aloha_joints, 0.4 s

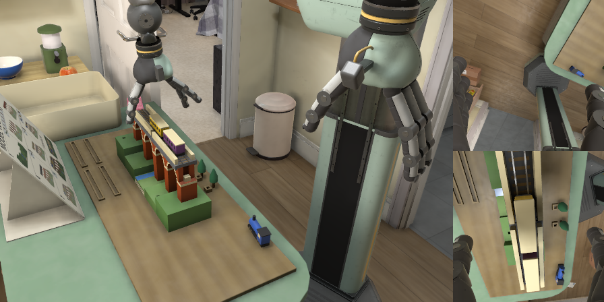R joints 100 66 -114 121 -76 0 -15, 403 -328 232, -7 3 -100, -93 35 7, 126, tips 0 -74 145, 23 101 131, 0 74 147, -23 101 131. L joints 133 32 -132 95 -72 34 -126, 563 253 444, 0 0 -100, 0 -100 0, 126, tips 0 76 145, 23 -74 147, 0 -74 147, -23 -74 147. Torso joints 887. Base. Camera 1055 432 729, -66 -54 -53, -65 76 2
[2.329, 0.564, -2.298, 1.654, -1.257, 0.595, -2.191, 1.00, 0.000, 0.076, 0.145, 0.023, -0.074, 0.147, 0.000, -0.074, 0.147, -0.023, -0.074, 0.147, 1.738, 1.146, -1.985, 2.111, -1.324, -0.006, -0.270, 1.00, 0.000, -0.074, 0.145, 0.023, 0.101, 0.131, 0.000, 0.074, 0.147, -0.023, 0.101, 0.131, 0.887, 0.000, 0.000, 0.000]

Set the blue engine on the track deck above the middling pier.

[2.333, 0.563, -2.299, 1.650, -1.260, 0.600, -2.195, 1.00, 0.000, 0.076, 0.145, 0.023, -0.074, 0.147, 0.000, -0.074, 0.147, -0.023, -0.074, 0.147, 1.808, 1.066, -2.042, 2.155, -1.292, 0.014, -0.151, 0.83, 0.000, -0.062, 0.145, 0.023, 0.103, 0.129, 0.000, 0.059, 0.147, -0.023, 0.102, 0.129, 0.884, 0.000, 0.000, 0.000]
